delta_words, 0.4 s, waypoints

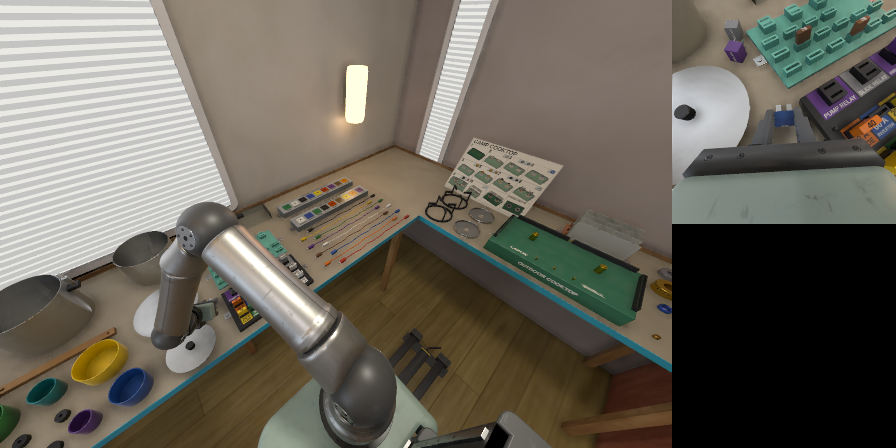R -444 740 386, -12 68 72, 98 -3 19, 27. Base. Camera 773, 0 68 73, 100 0 0

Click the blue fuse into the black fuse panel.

R right 14 up 28 away 48 tipnear 23 ccw 7 tipright 14 close 27
